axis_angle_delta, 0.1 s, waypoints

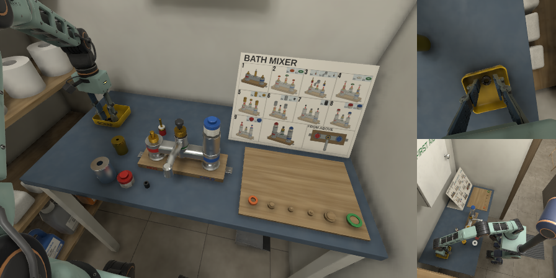R 586 283 30, 0 0 -100, 2 100 0, 38. Base. Camera 62 -217 528, 69 12 -71, 19 -98 2

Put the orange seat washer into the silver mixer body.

position: -0.6 -1.4 6.1; rotation: -0.63 -0.12 0.77 0.6
base: 0.0 0.0 0.0
